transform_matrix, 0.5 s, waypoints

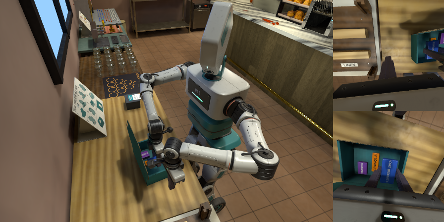R 432 83 106, 0 -1 -100, 3 100 -1, 51. L 454 300 196, 0 0 -100, -3 -100 0, 0. Base. Camera 681 703 1008, -34 -69 -64, -90 44 0
right matrix: -0.999 0.033 0.000 0.432 0.033 0.999 -0.007 0.083 0.000 -0.007 -1.000 0.106; gripper: 0.051
left matrix: 1.000 -0.031 -0.001 0.454 -0.031 -1.000 0.002 0.300 -0.001 -0.002 -1.000 0.196; gripper: 0.000
base: 0.000 0.000 0.000

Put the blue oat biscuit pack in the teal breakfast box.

right matrix: -0.999 0.033 0.001 0.432 0.033 0.999 -0.006 0.083 -0.001 -0.006 -1.000 0.052; gripper: 0.049
